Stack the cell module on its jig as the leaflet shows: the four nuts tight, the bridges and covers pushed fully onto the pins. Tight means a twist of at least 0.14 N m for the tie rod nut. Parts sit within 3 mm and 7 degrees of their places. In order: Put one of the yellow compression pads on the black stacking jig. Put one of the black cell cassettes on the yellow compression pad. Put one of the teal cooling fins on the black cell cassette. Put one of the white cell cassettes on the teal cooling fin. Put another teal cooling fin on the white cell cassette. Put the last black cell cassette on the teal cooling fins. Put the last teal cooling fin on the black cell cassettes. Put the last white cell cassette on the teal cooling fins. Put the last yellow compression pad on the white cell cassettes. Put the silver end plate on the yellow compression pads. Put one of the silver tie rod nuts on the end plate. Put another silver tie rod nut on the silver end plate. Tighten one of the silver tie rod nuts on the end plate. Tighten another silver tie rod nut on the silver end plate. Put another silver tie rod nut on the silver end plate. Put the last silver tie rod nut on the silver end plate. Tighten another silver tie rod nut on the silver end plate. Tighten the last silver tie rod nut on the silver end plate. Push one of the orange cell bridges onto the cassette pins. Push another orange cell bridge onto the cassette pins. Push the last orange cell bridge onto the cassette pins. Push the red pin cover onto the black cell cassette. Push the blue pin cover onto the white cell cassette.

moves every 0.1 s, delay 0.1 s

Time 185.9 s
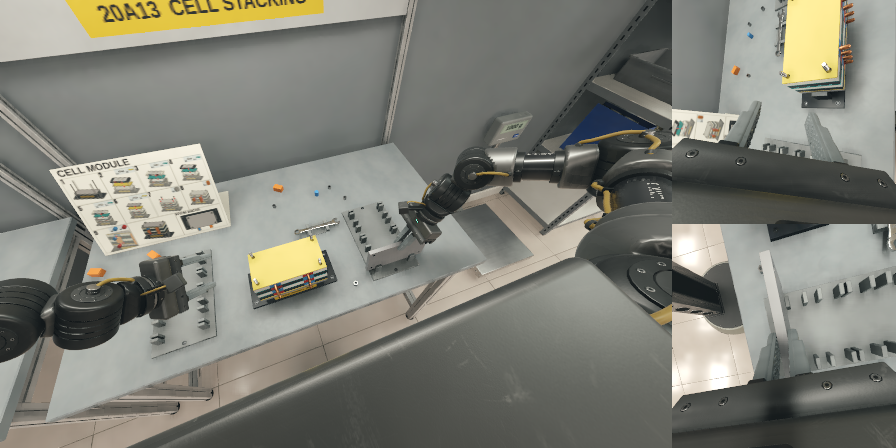C554 R544656343460591487468500595012e621566325 L424630312534571562514561422063e345576236

R482450494503499501500 L486484495479494496533
R475450494505499503500 L486484496479494496500
R470459496509498505500 L486484496480494496500
R469469500512497506500 L487485496481494496500
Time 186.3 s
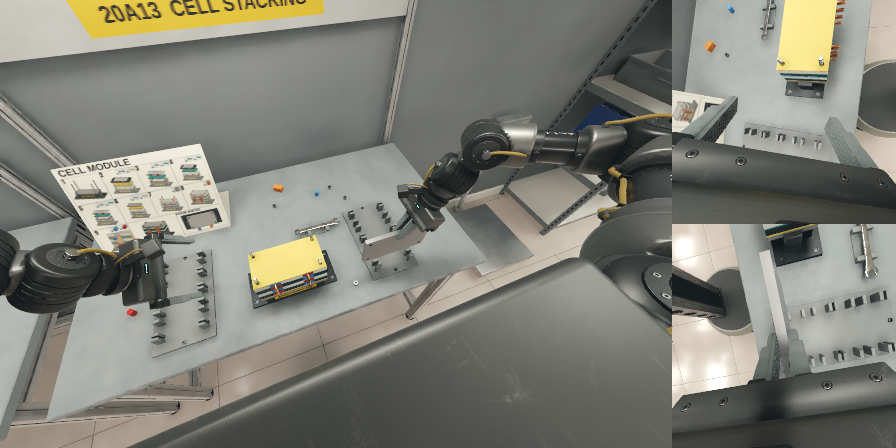C554 R538638342459591490467496594012e621560326 L418624311534583543524537410110e345563245

R469479502515496507500 L490487496485495496500
R469484505517495509500e494500504 L494491497489497497500
R469487505518495510500e497503502 L497495498494498499500
R469488506518494510500e494505503 L499497499
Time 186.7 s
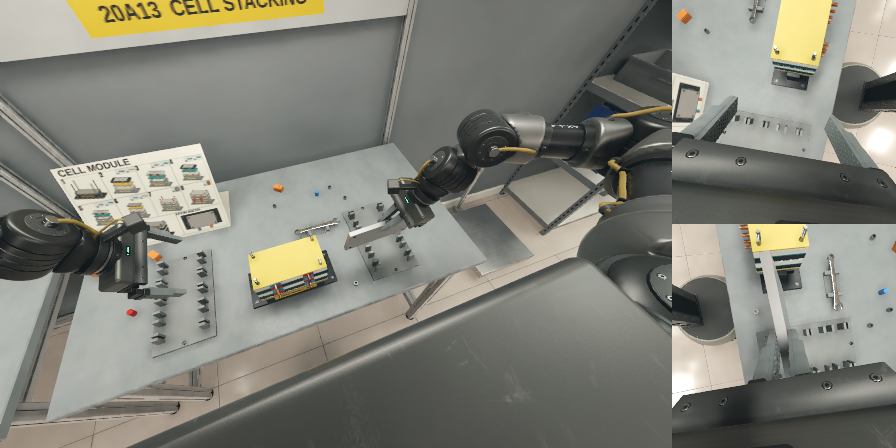C554 R527629343452587505464475590012e620559328 L414619309536589528531516406110e345557248

R469488506518494509500
R470488506518495509500
R470487505518495509500
R470487505519495510500
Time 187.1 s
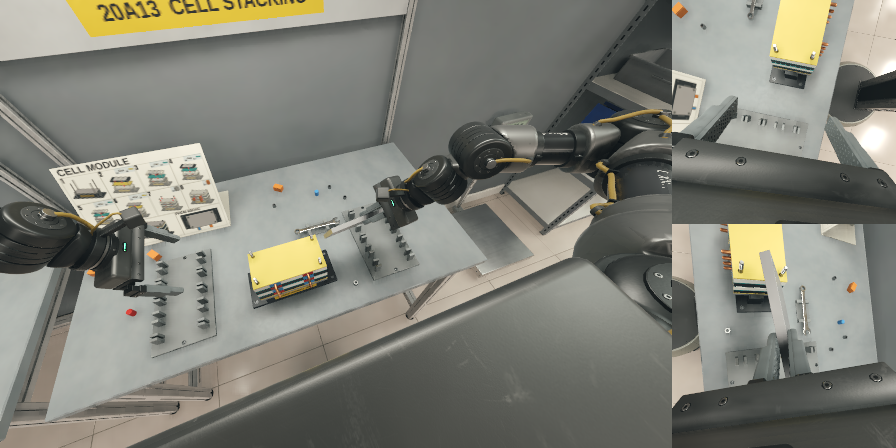C554 R514625346441578521462450578012e617561330 L414618309536590526532514406110e346555249

R469489502519495510500
R469493498519497510500
R467497491518499509500
R467502483518501509500
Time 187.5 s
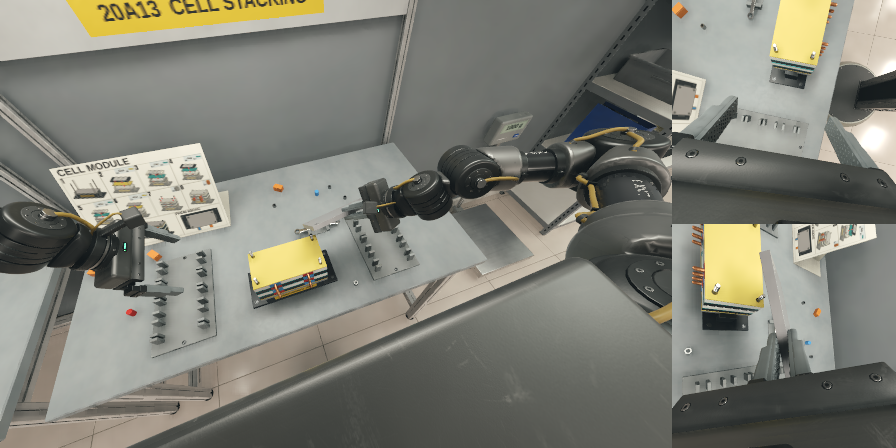C554 R502622347431563535466428560012e614570330 L414618309536590526532514406110e346556249

R469505478516503509500
R473508477514504508500
R476508478513504508500e475594440
R474509477515504508500e465596424
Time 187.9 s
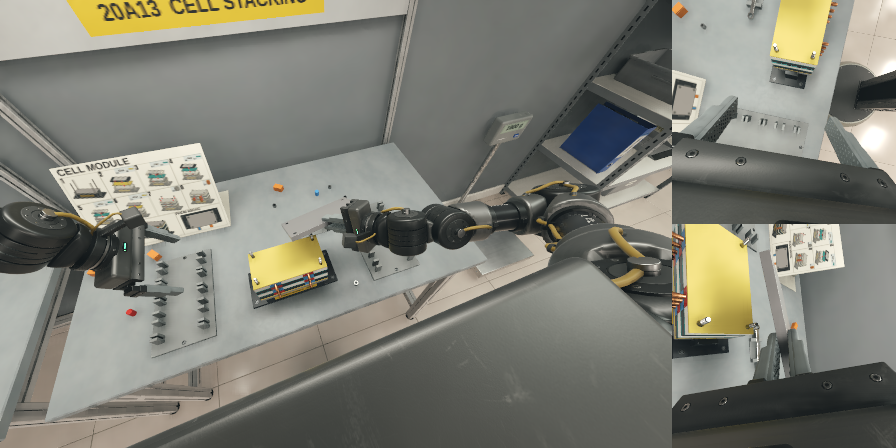C554 R490624340426546550475414544012e608598322 L414618309536590526532514406110e346556249

R473510477516505509500e458586414
R470512474517506509500e455571414
R469512473518506509500
R469515472519506509500
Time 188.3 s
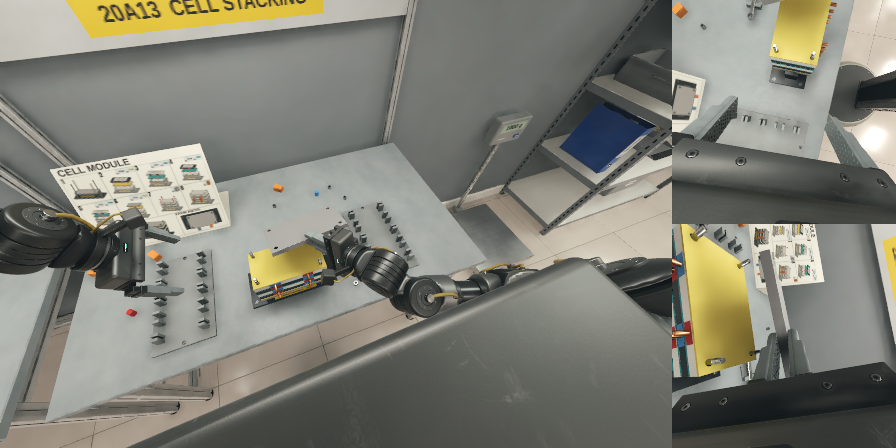C554 R479628332426527561487405527012e592631293 L414618309536590526532514406110e346556249

R471519474519506508500
R477521477516505507500
R484521482512504505500
R491517489508502503500
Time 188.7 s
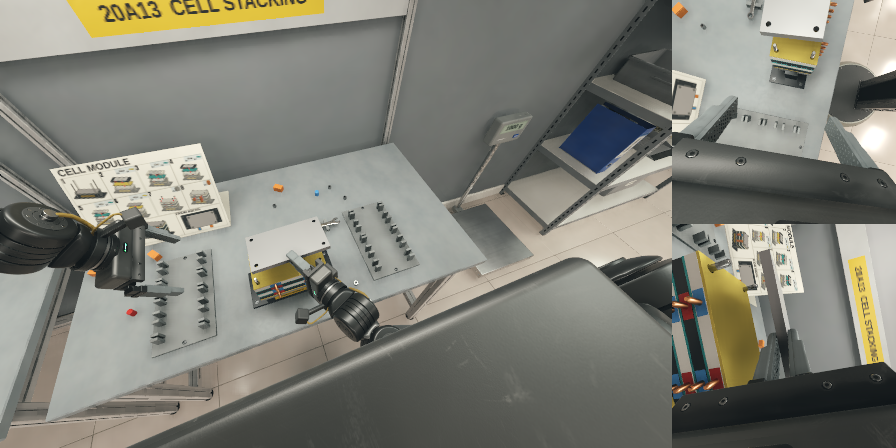C554 R468636323430504571498400504012e578641272 L414618309536590526532514406110e346556249

R496510495
R499504498
hold
hold
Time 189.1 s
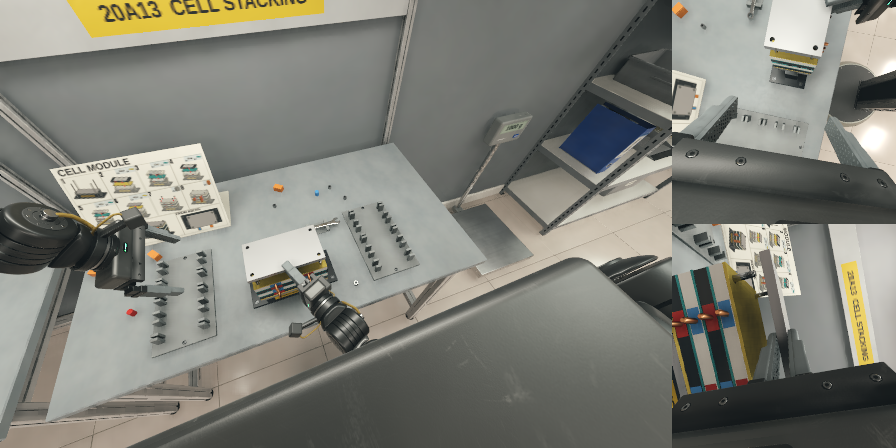C554 R465641320431499572500400499012e575642268 L414618309536590526532514406110e346556249

hold
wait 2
R501500500
R501501499
R501503499501501501500
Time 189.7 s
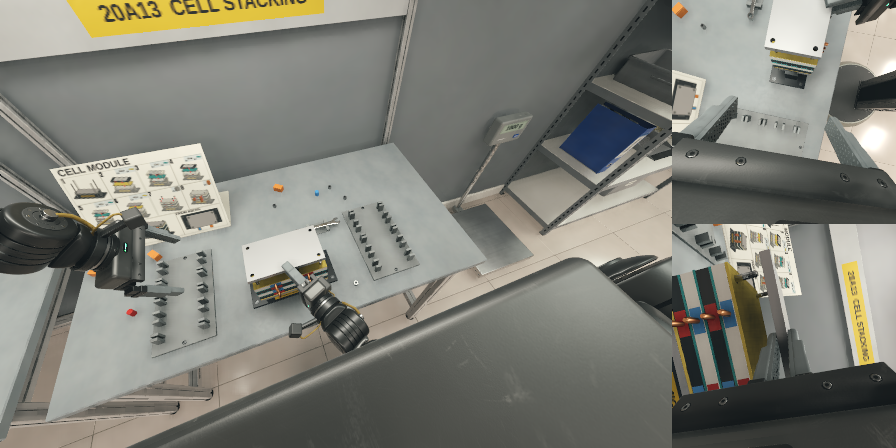C554 R465641320431499572500400499012e575642268 L414618309536590526532514406110e346556249

R500503499502501501500
R500503499
R500503499
R501503500
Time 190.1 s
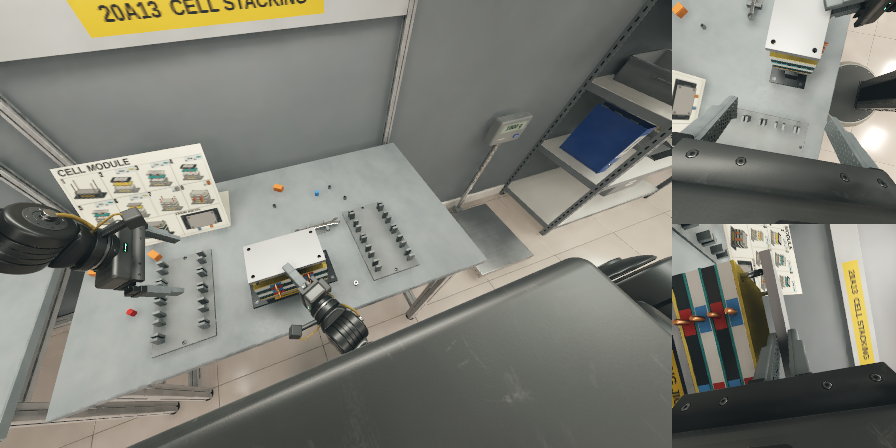C554 R465643320431498573500400498012e575643267 L414618309536590526532514406110e346556249

R501503500
R500502500
R500500500502500501500
R500499499
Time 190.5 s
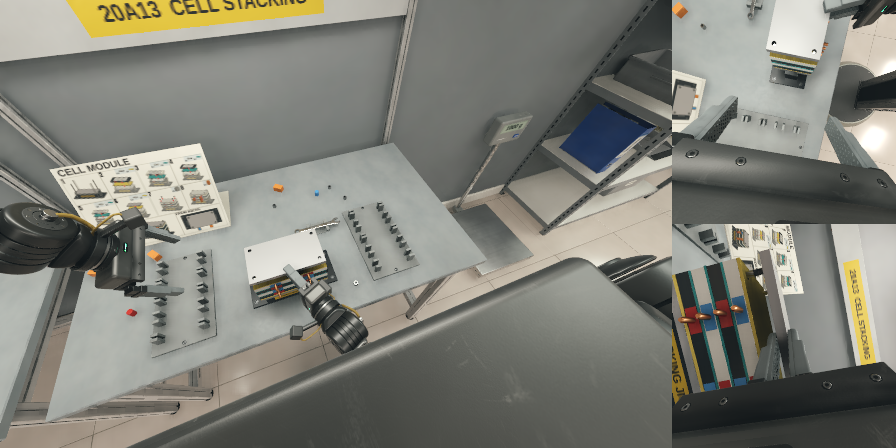C554 R465645320431499573500400498012e575643267 L414618309536590526532514406110e346556249

hold
hold
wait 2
R500497500
hold
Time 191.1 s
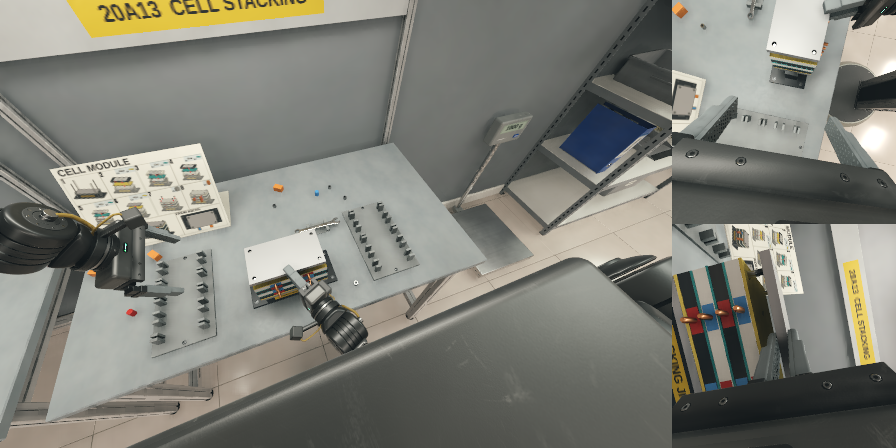C554 R465645320431498573500400498012e575643266 L414618309536590526532514406110e346556249

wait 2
R501499499501500501500
R501500499500500500500
R500502499498500500500
R500503500497500499500
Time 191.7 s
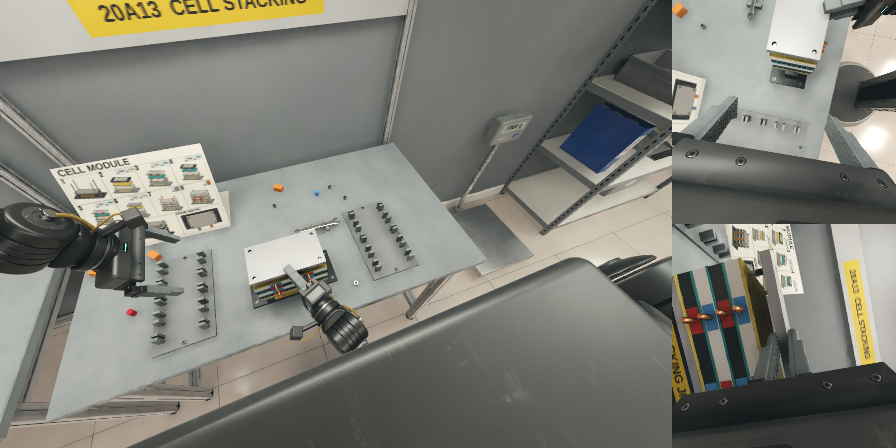C554 R466645320431499573500400499012e575643266 L414618309536590526532514406110e346556249

R500503500497500499500
R501502500497500499515
R500500499499500500505
R500499499
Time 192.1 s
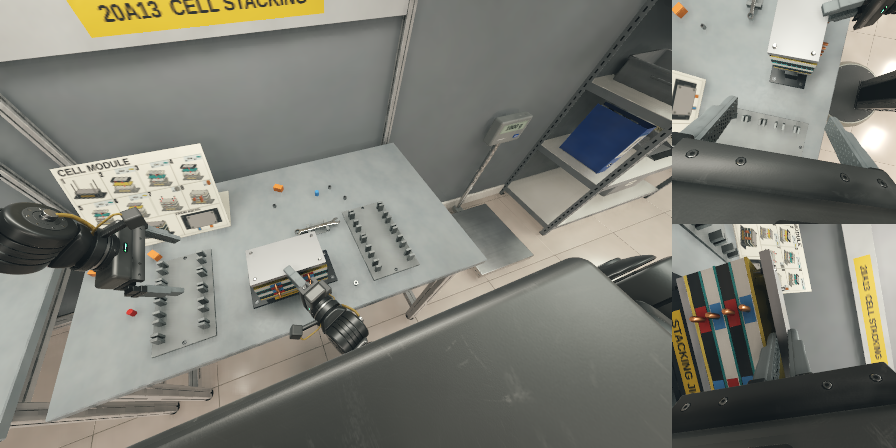C554 R466647320431505573498400505012e575643266 L414618309536590526532514406110e346556249

hold
hold
R501499499
R502499497
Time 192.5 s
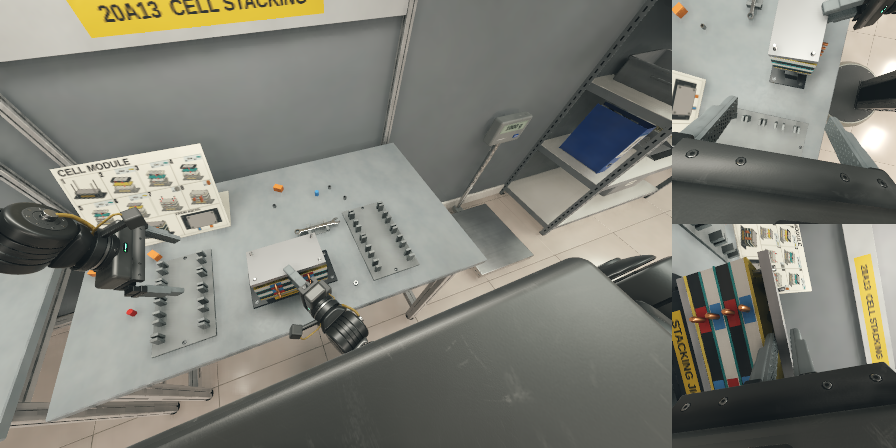C554 R465647320431504573498400505017e575643266 L414618309536590526532514406110e346556249

R505498493
R508497488
R513497480
R517497473 L502498497500500500500
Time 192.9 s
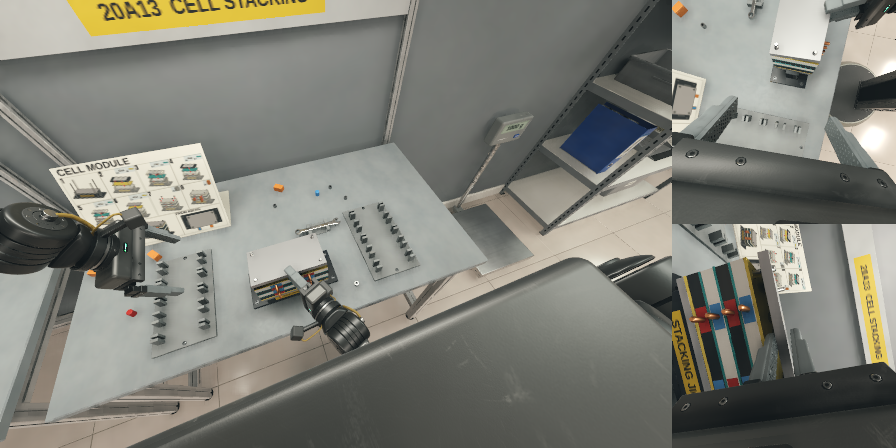C555 R467647318431504573498400505018e577642264 L414618309536590526532514406110e347556248

R516496475e512497488
R510498484
R503500495
hold
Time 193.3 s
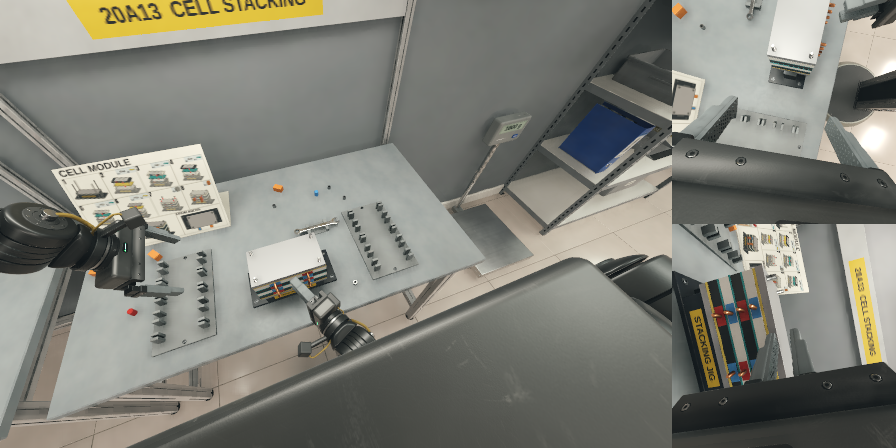C554 R471646311431504572499400504017e580642262 L413618310536590526532514406110e345556250

hold
hold
hold
hold
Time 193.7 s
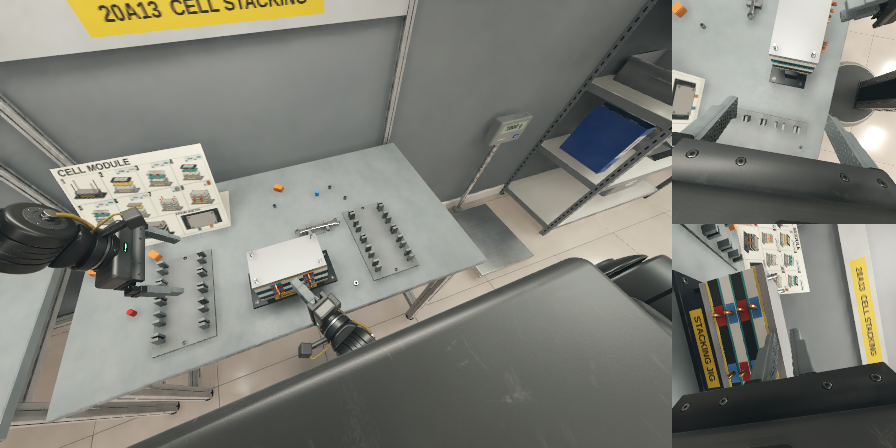C554 R471646311431504573499400504017e580642261 L414618309536590526532514406110e346556249

hold
R499501501
hold
hold
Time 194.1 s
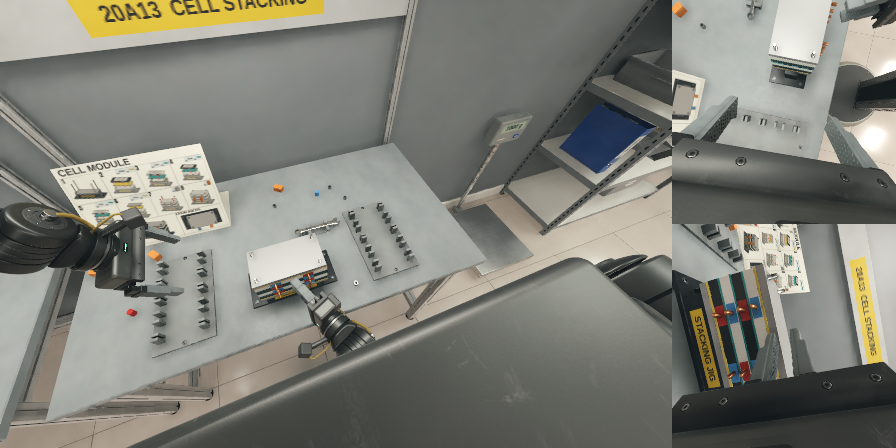C554 R471646311431504573498400504017e581642260 L414618309536590526532514406110e346556249

R501500499
hold
hold
R505495502498499499500 L500506506498495501460
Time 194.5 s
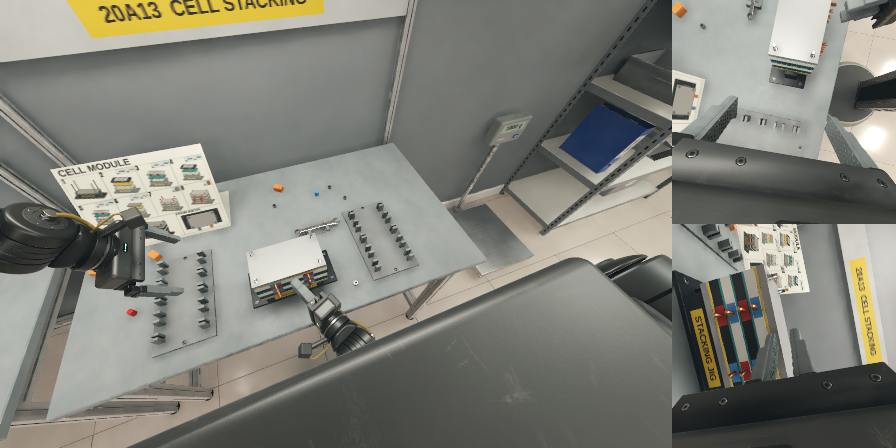C554 R471646311431504573499400504017e580642261 L414618309536590526532514406110e346556249

R511489503496498498500 L501513513497488503460
R522480507493497497500 L502526524493477506460e518505538
R530475511490495496520 L503536533490468508500e528501553
R532478519487494495500 L503542539488463509460e537496562
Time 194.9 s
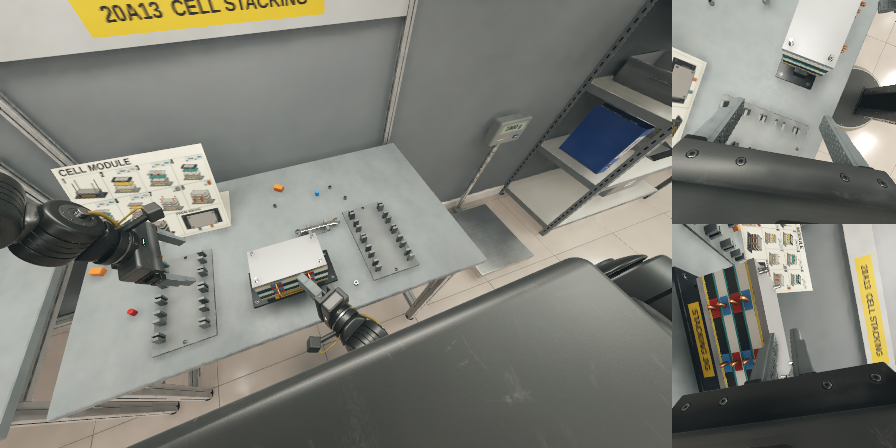C554 R477641312429511570495401511017e586640263 L414625316526593526551510414087e349557257

R528485526485494493500 L503545540487462508460e545496563
R523492531483495492500 L502547538486462506471e548501558
R519496532482495491500 L502547535487463504500e550514550
R517498531483495491500 L502545531488466503500e547521540
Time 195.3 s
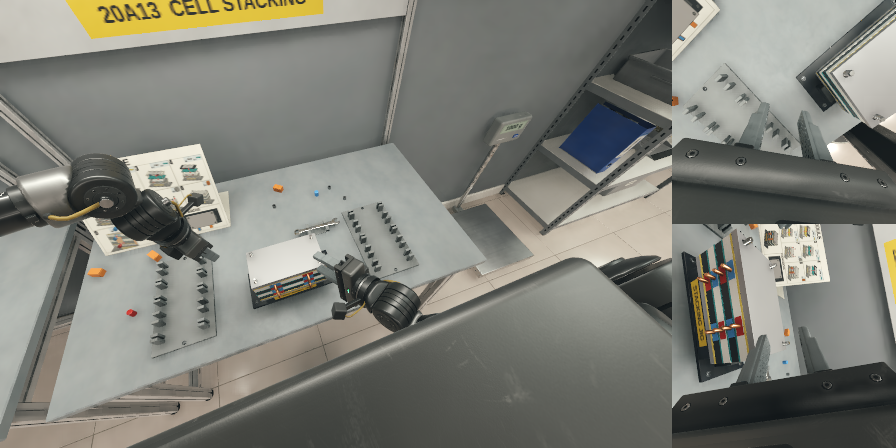C554 R487635322426532560485406531037e598632279 L415643330506599516586504449037e365556279

R516497530485496492500 L503540527489471501500
R516500528486496492500 L503533521491477500500
R516499527486496492500 L503522514494483500500
R517500526485496492500 L502515509497489500500
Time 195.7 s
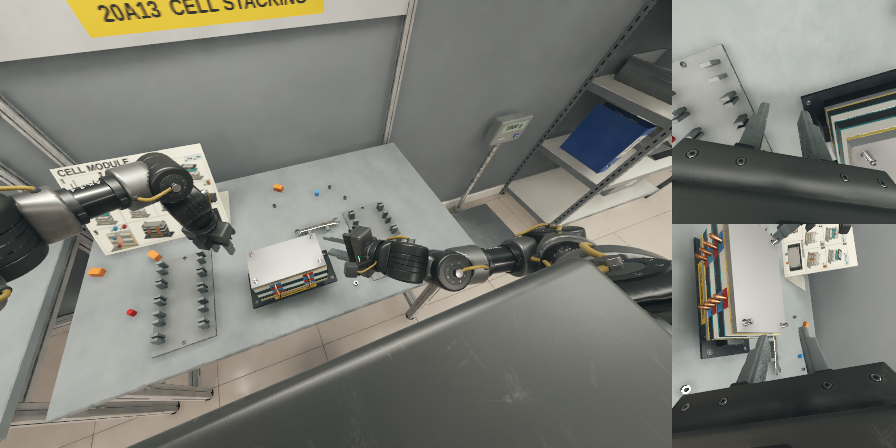C554 R493634333428550548474416548037e609609310 L416658340500600502599500483037e382565292

R514501525485492490500 L500508505498494500500
R511502525486486487500
R504504522488476483500 L500500500
R496506518491467481500
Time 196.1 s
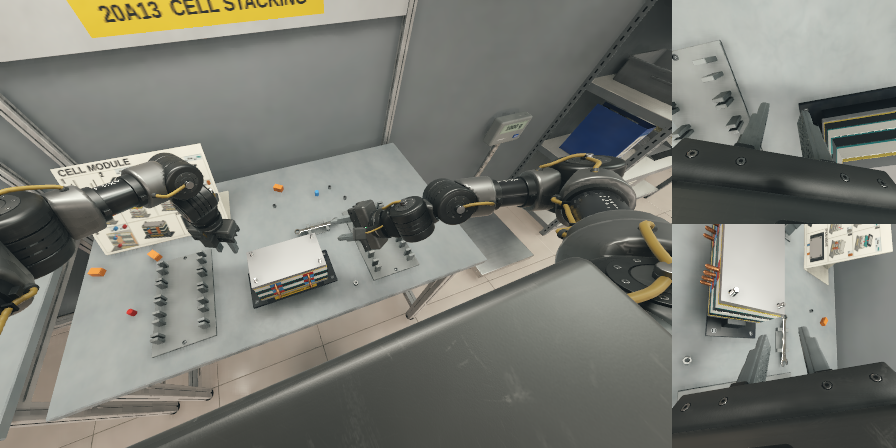C554 R499634344431566529457430557037e611581329 L417661343500600500600500491037e388568295

R490506514494461480500
R487506512497458480500
R486507513501457480500
R486509515504457481500
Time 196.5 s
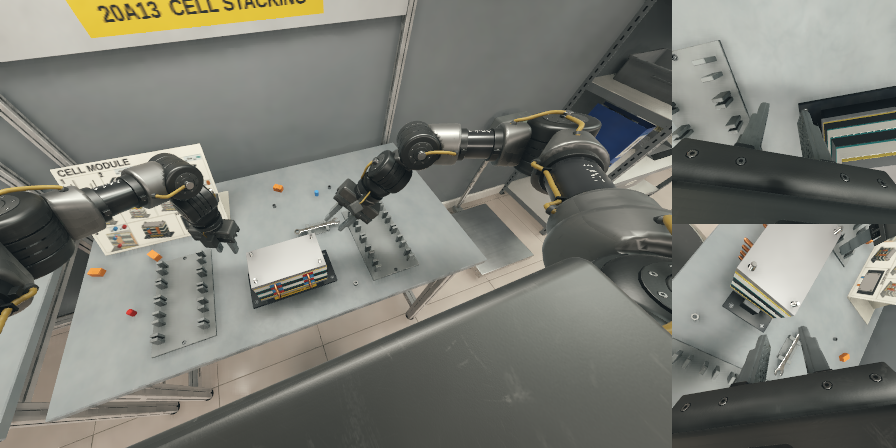C554 R495637350445583492418449527037e596568342 L417661342500600500600500490037e388568295

R488512516507458483500
R488513517509458484500
R488516518512458486500
R487518521515457488500e427481502
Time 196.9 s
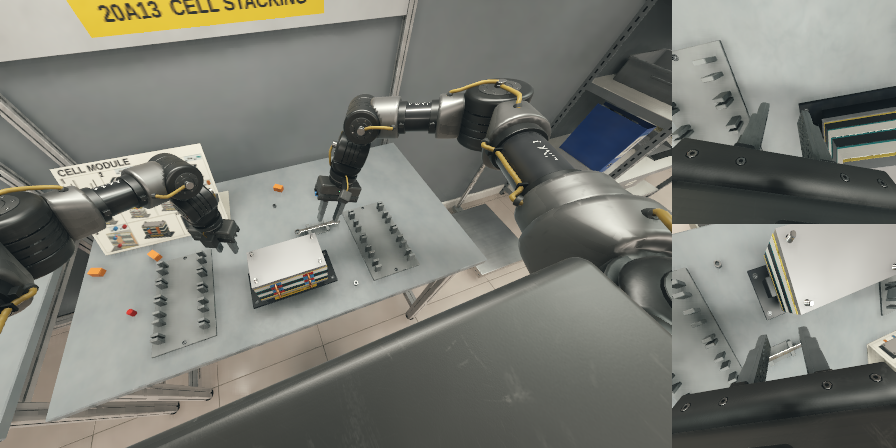C554 R491641357475594478409470472037e567559352 L417661342500600500600500490037e388568295

R486521522517458491500e437485497
R485522522518458493500e446492494
R487527519515464495500e458505493
R490531516512472496500e468516493
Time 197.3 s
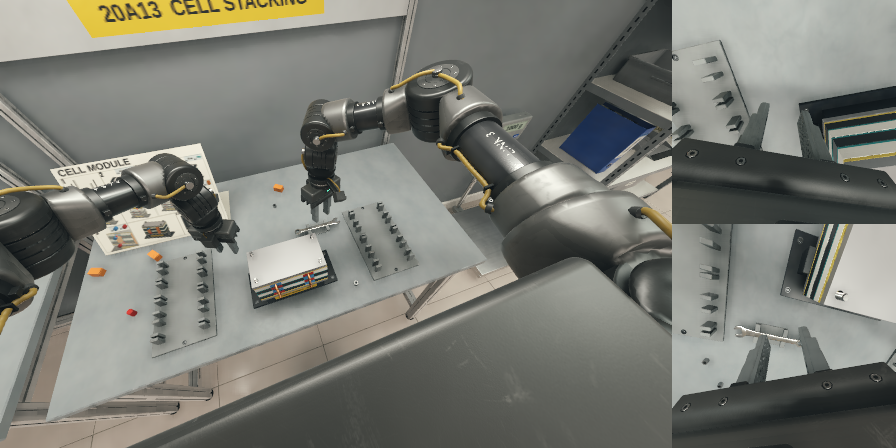C554 R486649366496600492437491423037e542554352 L417661342500600500600500490037e388568295

R494529509508483498500
R497525503
R499515500
R499507499500499500500
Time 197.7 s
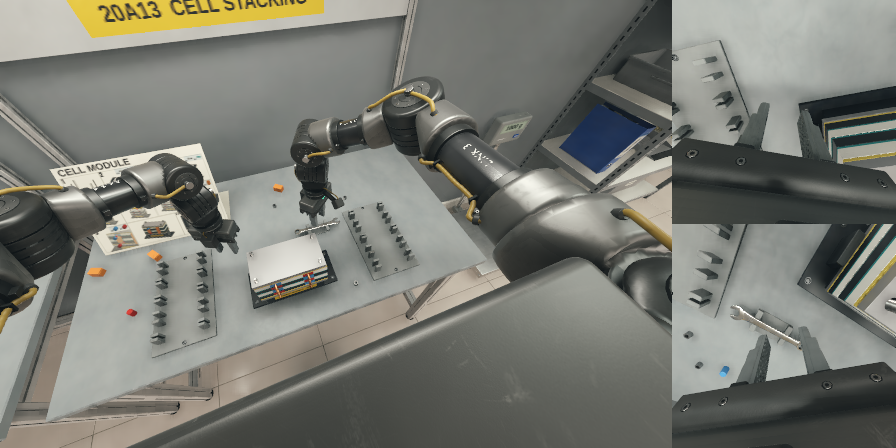C554 R484660369500600500454500411037e533559350 L417661342500600500600500490037e388568295

hold
R499500499
hold
B502500498
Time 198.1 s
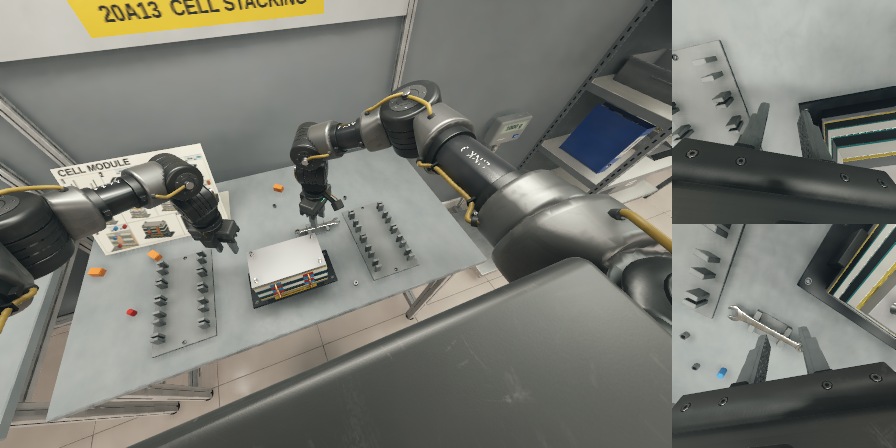C554 R483660369500600500454500411037e533561350 L417661342500600500600500490037e388568295

B511500493
B524500484
L499502503500500500500 B536499475
R500503506 L499503506 B546499467
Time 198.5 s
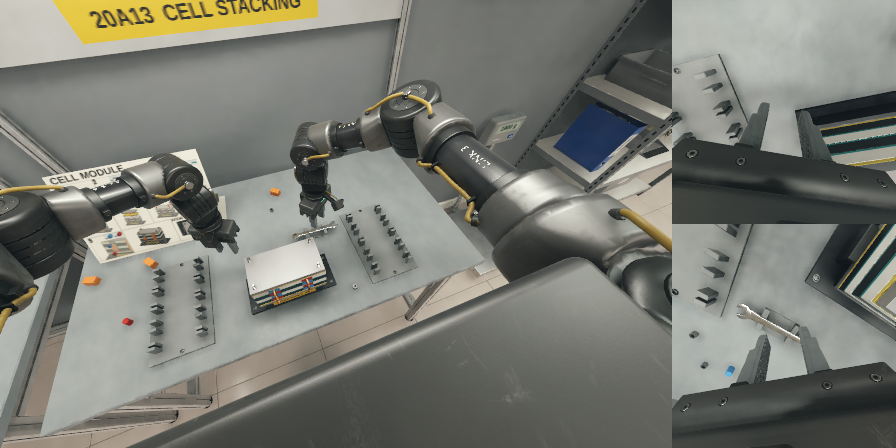C554 R483660370500600501454501411037e532561351 L417660343500600501600500490037e388568295

R501503505 B553498464
B557498461
L502499499 B558498460
B556498463
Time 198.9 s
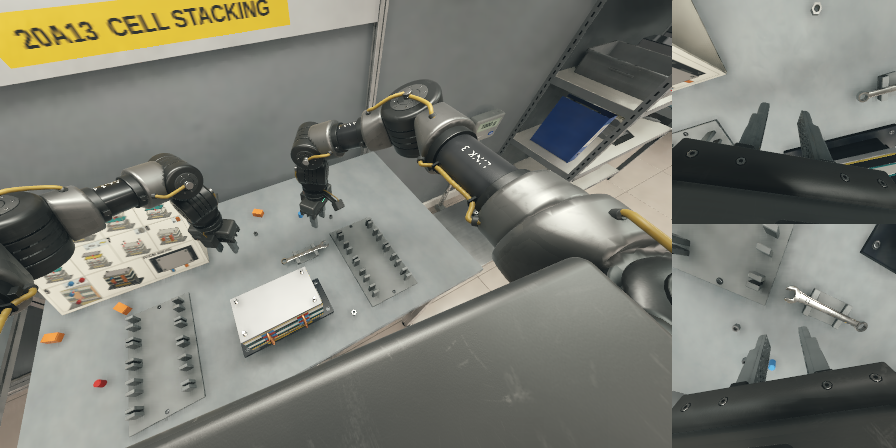C554 R484660369500600500454500411037e533560347 L417661342500600500600500490037e388568290

B549498467
B539499473
B528499482
R500497496 L500498495 B515500490
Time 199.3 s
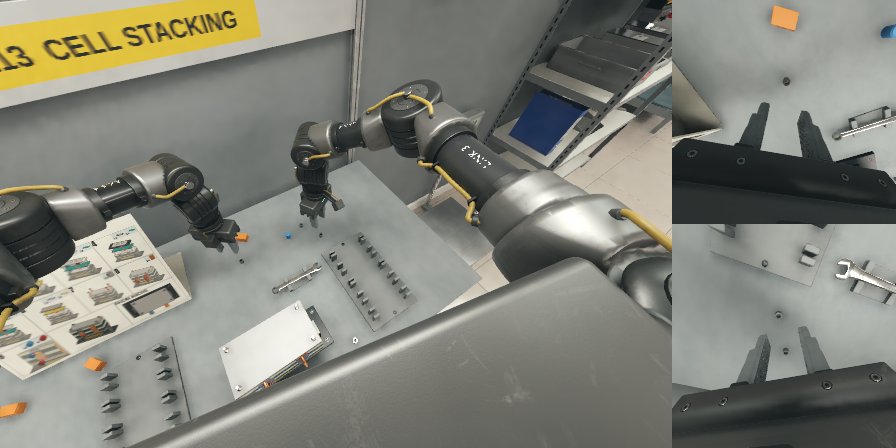C555 R484661368500600500454500411037e533560347 L417661342500600500600500490037e389568291

hold
R500497495
hold
hold
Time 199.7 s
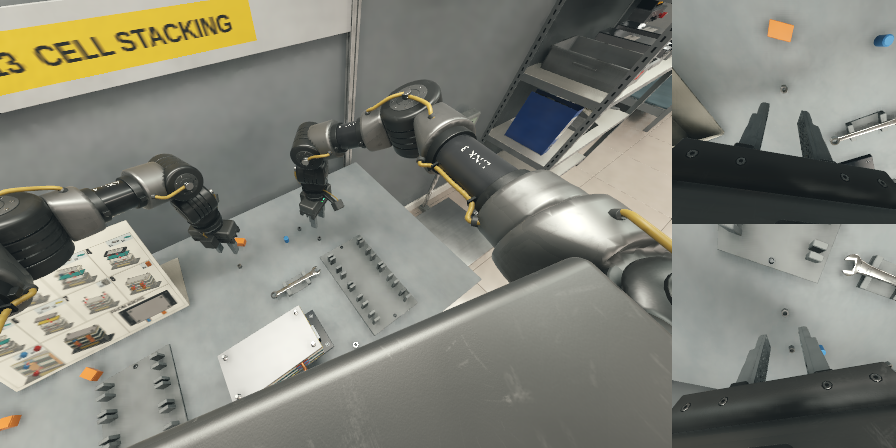C554 R483660370500600500454500411037e533560351 L417661343500600500600500490037e388568296

hold
L500501503
hold
hold
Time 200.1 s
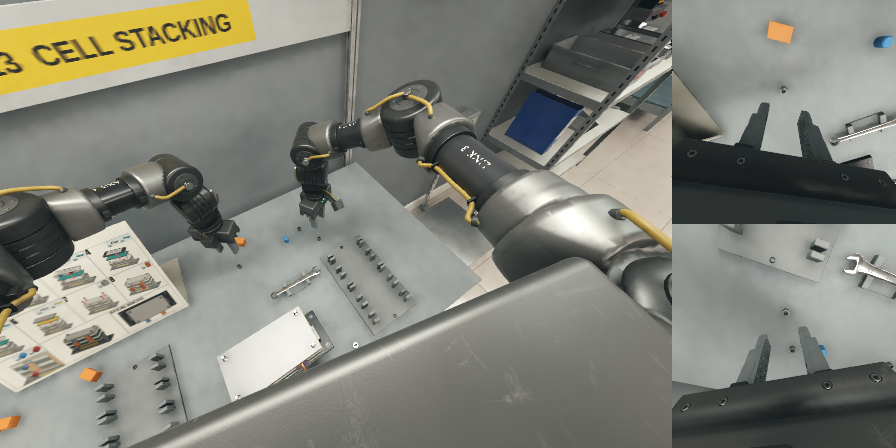C554 R484661369500600500454500411037e533560349 L417661342500600500600500490037e388568294

hold
hold
R500501501 L500501501
R500505501 L500504501
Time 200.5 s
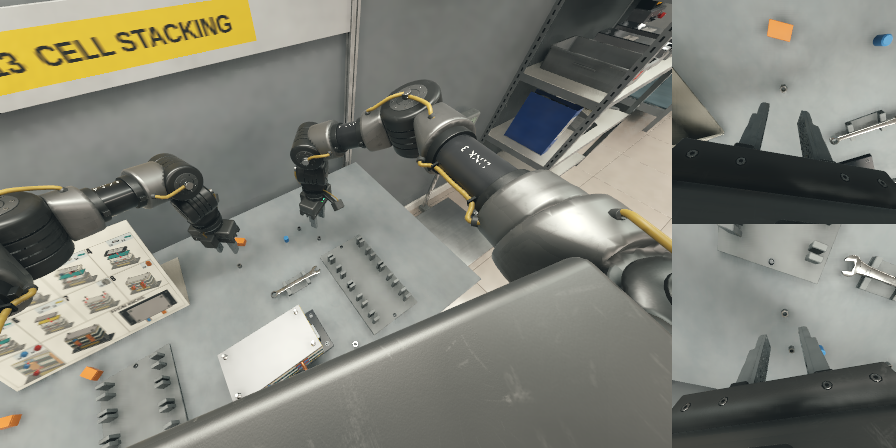C554 R483660369500600500454500411037e533560350 L417661343500600500600500490037e388568295

R500509499 L500509499
R500517498 L500517498
R499524498 L499525498
R499530499 L499529499
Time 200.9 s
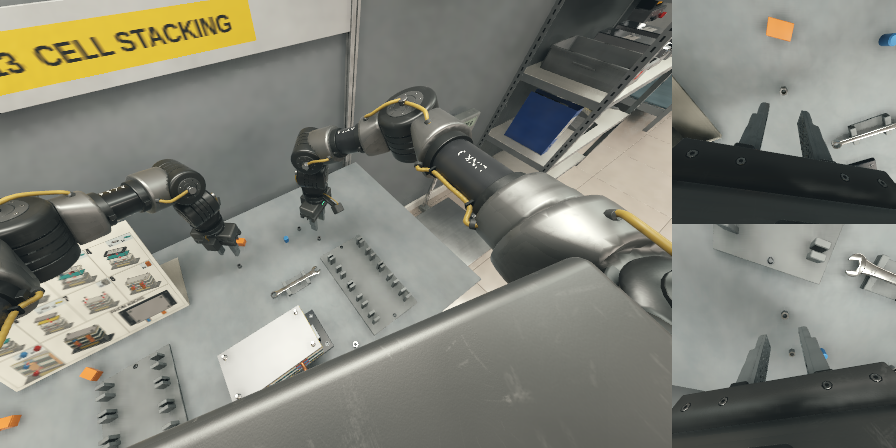C554 R483665369500600500454500411037e532563350 L417665342500600500600500490037e389570295

R499530500 L499529499
R500523499 L500522500
R500514499 L500514499
R500506499 L500506499
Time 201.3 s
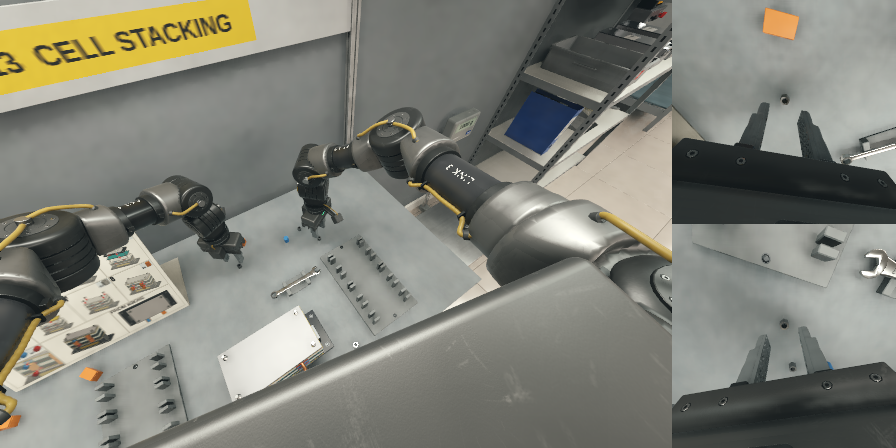C554 R483675369500600500454500411037e529571347 L417675342500600500600500490037e392577294

hold
L500500500
hold
hold
R500503500500500500489 L501503500500504500489
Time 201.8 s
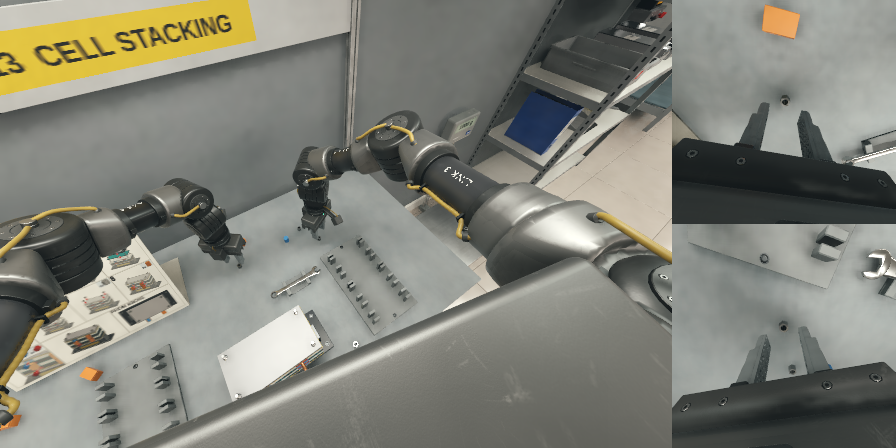C554 R483676369500600500454500411037e529572347 L417677342500600500600500490037e392578294

R499507500 L501508500500508500500
R499514500 L501514500500512500500
R499518501500501500500 L501518501500514500500
R499520501 L501519501500511500500
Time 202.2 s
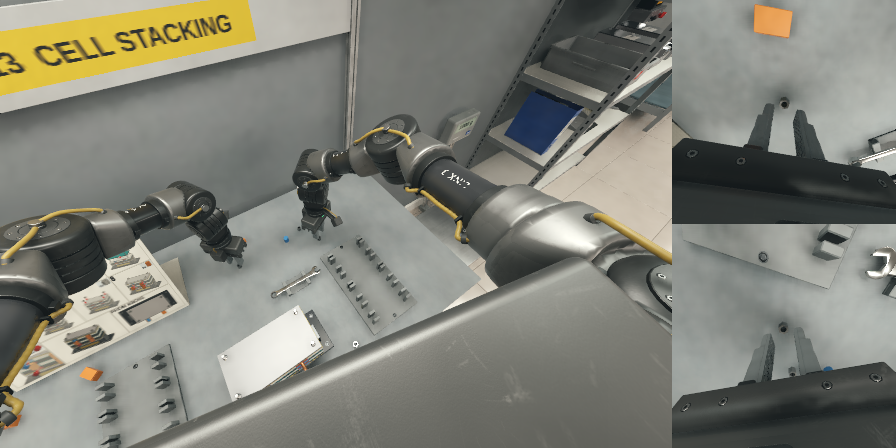C554 R483679369500600500454500411026e527574346 L417679342500600500598500481026e393580295

R499517501 L500517500500506500500
R500512500 L500512500
R500507500 L500507500
R500503500 L501503500
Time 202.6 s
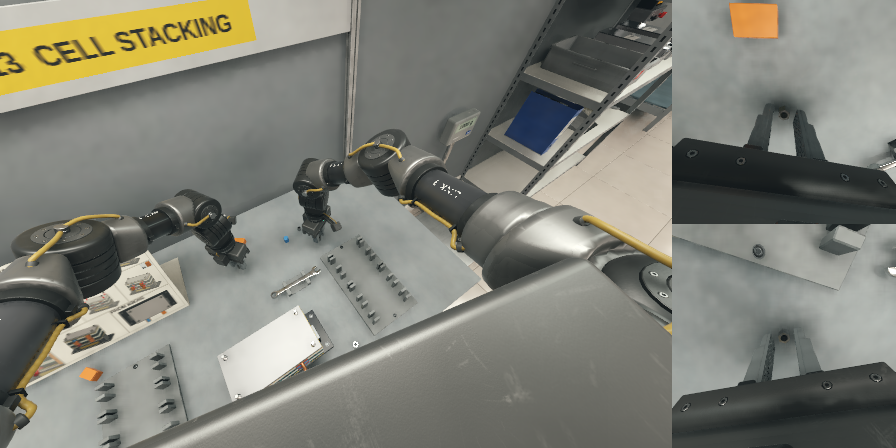C554 R483686369500600500453500411026e524579343 L417686342500600500596500471026e397583295

L500502499
hold
R500500499500500500474 L500500500500500500474
L500499500
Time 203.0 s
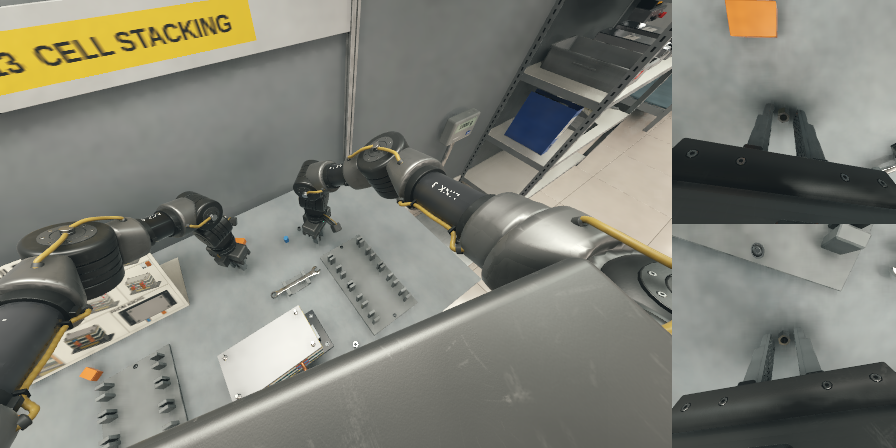C554 R483687369500600500453500411026e524580343 L417687342500600500596500471026e398584295

hold
hold
hold
hold
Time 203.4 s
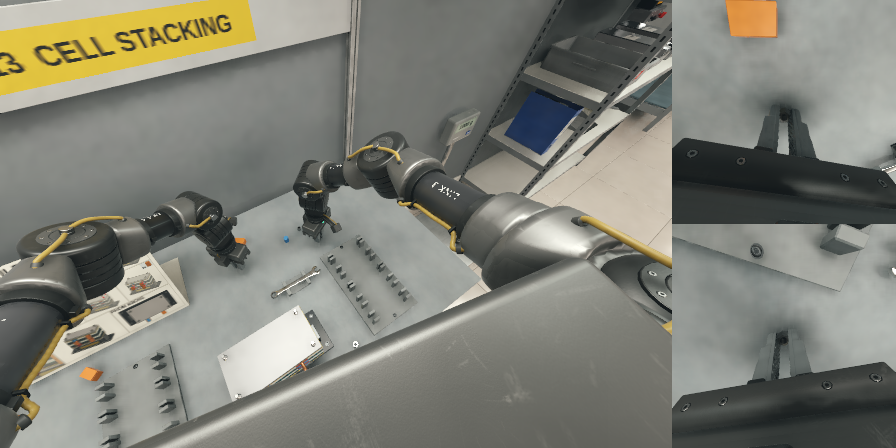C554 R483687369500600500453500411012e524580343 L417687342500600500596500471012e397584295

hold
L500500500
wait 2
R500494500 L500495500
R500488499500499500500 L500489500
R501477497500496500500 L501479498e489484501
R502469492500491500500 L504471495
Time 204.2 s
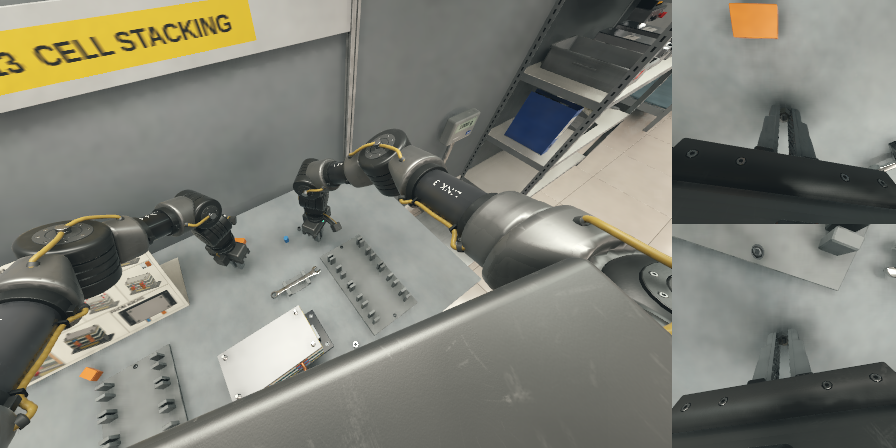C554 R483685369500600500454500411012e525578343 L417685342500600500596500471012e397583295

R503464481500479500500 L510463490500501500500
R505465469500468500500 L515459483500502500500
R506467461499460500500 L520458477500503500500
R507467457499455500500 L524457473500504500500e486474499
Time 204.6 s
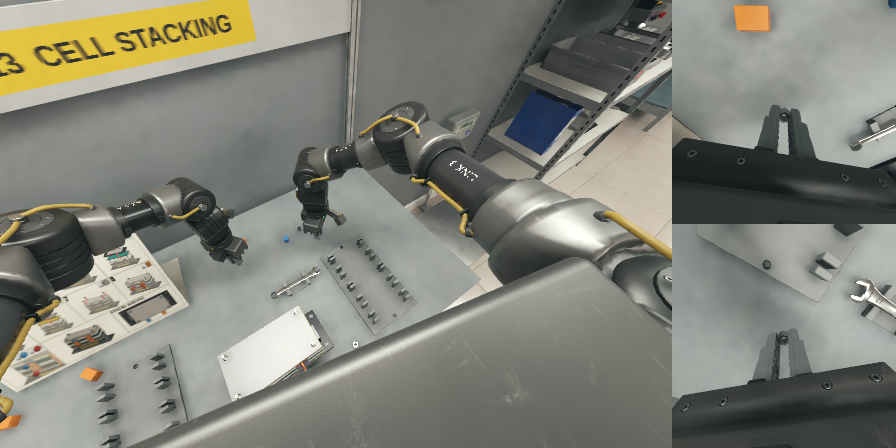C554 R483672362500600501477501403012e531567348 L420672338500600500595500470012e389575294

R506469456499453499500 L526459472499504500500e492466503
R506471456499454499500 L527460471499504500500e498462506
R507472456499454499500 L527461470499504500500e502460507
R507472456499453500500 L528462468499504500500e507457508
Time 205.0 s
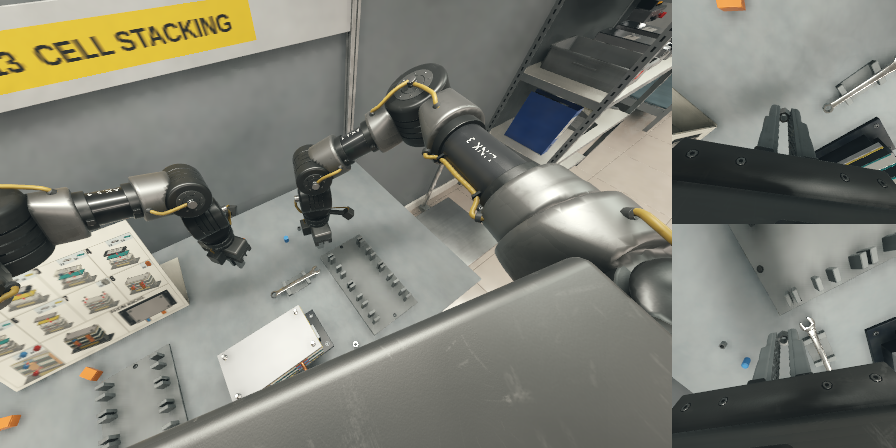C554 R486660346500600501538501407012e534553351 L430655328500600501594500465012e385562295

R506473456499452500500e497482499 L528465468498504500500e510461508
R506474456499452499500e487472495 L527467471498504500500e513464508
R506475456499453499500e481470492 L520476478499503500500e513470506
R506476456499454499500e478470490 L513485485499502500500e509478504
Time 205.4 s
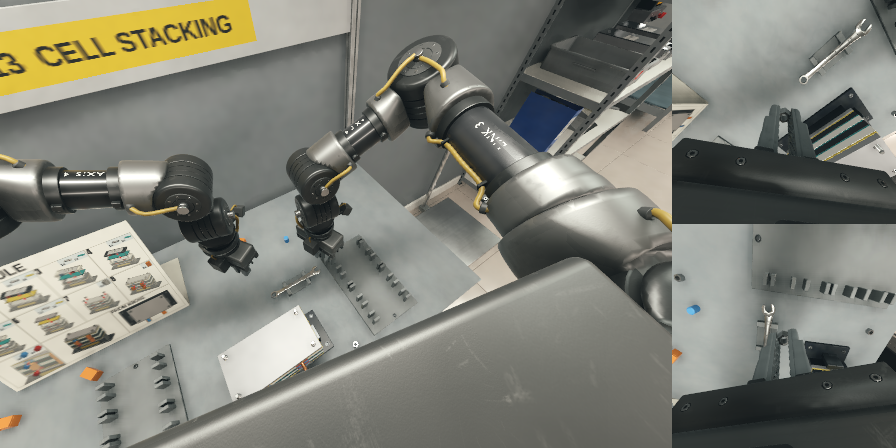C554 R488649329500600500586500448012e532544350 L440642316500600500592500460012e388548297

R505478457499455500500e481478490 L506493492499501499500
R505480461500458500500
R504484470500467500500
R503489480499478499500
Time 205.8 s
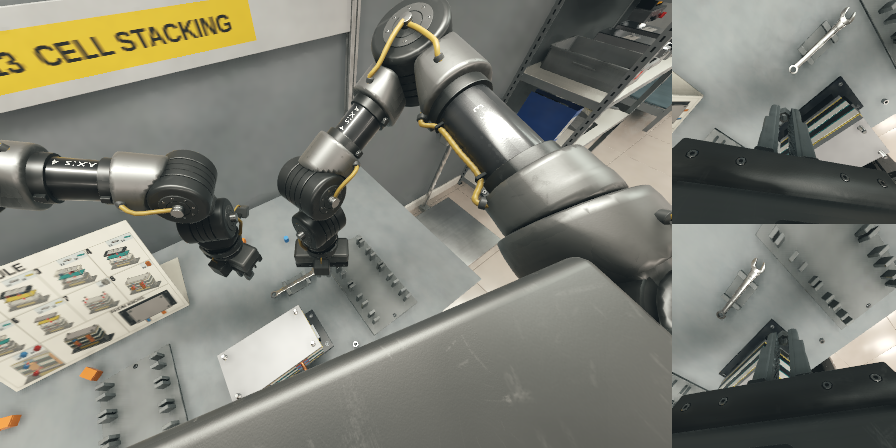C554 R490640312500600500600500507012e524533346 L443637312500600500591500458012e391542298

R502495490499489499500
hold
hold
hold
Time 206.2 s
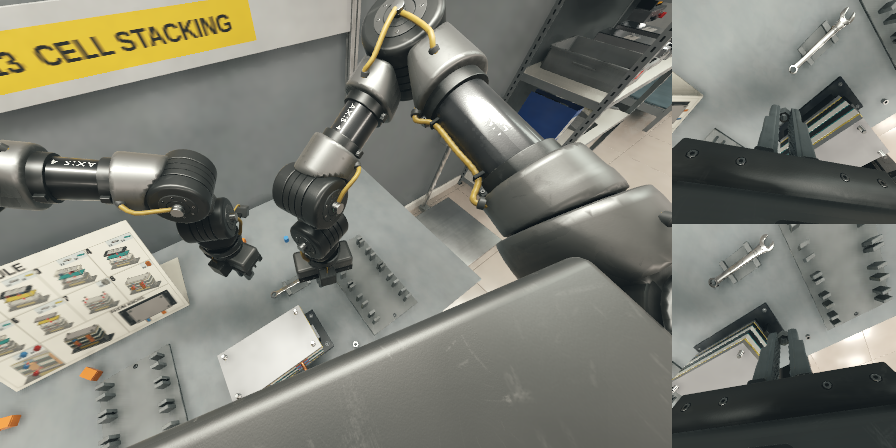C554 R491637307501600500596499527012e521531345 L443637312500600500591499459012e391542298

hold
R500500499 B496500505
B484500519
L500500498 B468499538
